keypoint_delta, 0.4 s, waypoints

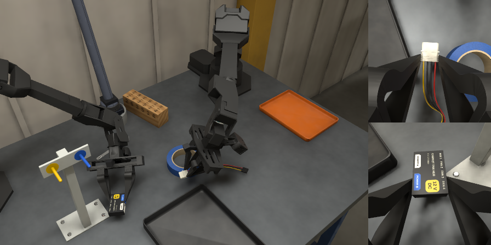R -176 741 548, 11 61 -79, -99 10 -6, 39. L 12 705 609, -41 91 -6, -27 -6 96, 22. Camera 777, 0 66 75, 100 0 0

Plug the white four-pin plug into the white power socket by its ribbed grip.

R493505499529504524553497500 L461514503499500467503497490
